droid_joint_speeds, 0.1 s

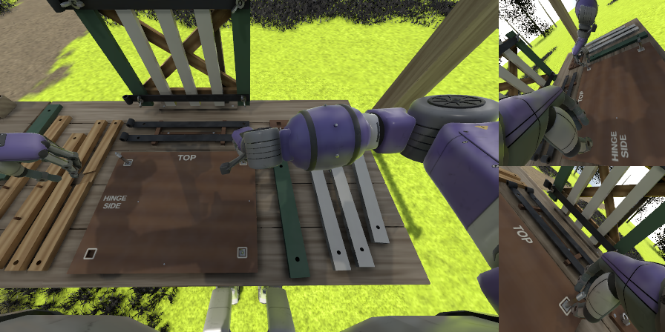R joints 92 27 -101 119 23 -77 82, 434 19 888, 9 -3 -100, 93 35 7, 20, tips 15 29 124, 23 64 125, 6 64 126, -10 40 66. L joints 89 108 -82 108 130 -60 -75, 311 430 991, 0 0 -100, -50 87 0, 20, tips 15 -29 124, 24 -64 125, 7 -65 126, -10 -40 66. Torso joints 463. Base. Head 0 60. Camera 138 0 1333, 50 0 -87, 0 -100 0

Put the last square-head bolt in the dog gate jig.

[0.07, 0.01, 0.06, 0.07, 0.10, -0.07, -0.03, 0.79, 0.000, 0.000, 0.000, 0.000, 0.000, 0.000, 0.000, 0.000, 0.000, 0.000, 0.000, 0.000, 0.00, 0.00, 0.00, 0.00, 0.00, 0.00, 0.00, 0.79, 0.000, 0.000, 0.000, 0.000, 0.000, 0.000, 0.000, 0.000, 0.000, 0.000, 0.000, 0.000, 0.000, 0.000, 0.000, 0.00, 0.00, 0.00]
